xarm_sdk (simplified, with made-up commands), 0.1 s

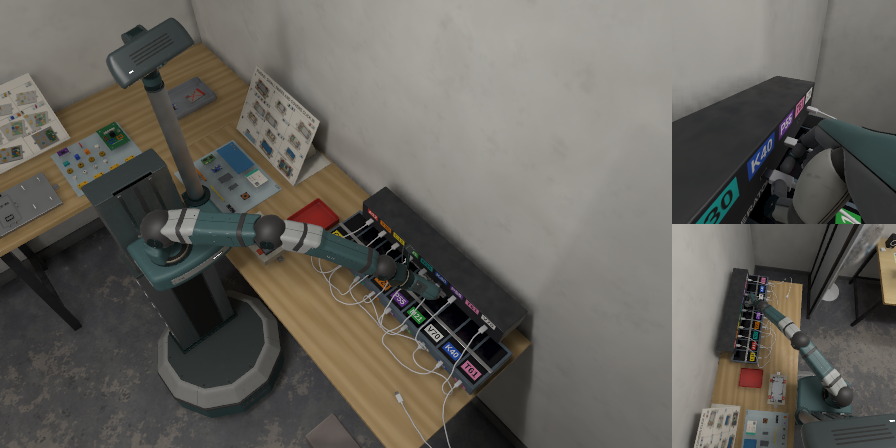R 660 593 121, -4 60 -80, 100 6 0, 5, tips 18 33 107, 19 59 108, 7 45 63. Base. Camera 1127 -161 1703, -45 35 -82, 64 76 -3
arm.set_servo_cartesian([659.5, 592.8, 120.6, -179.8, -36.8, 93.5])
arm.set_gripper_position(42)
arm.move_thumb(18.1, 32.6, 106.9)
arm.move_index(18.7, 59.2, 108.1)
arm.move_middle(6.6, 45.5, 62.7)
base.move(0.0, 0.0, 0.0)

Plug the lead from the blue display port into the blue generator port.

arm.set_servo_cartesian([660.1, 595.2, 119.4, -179.9, -36.6, 94.0])
arm.set_gripper_position(0)
arm.move_thumb(19.0, 41.6, 101.9)
arm.move_index(20.1, 50.2, 103.2)
arm.move_middle(6.7, 45.6, 62.7)
base.move(0.2, 0.0, 0.0)
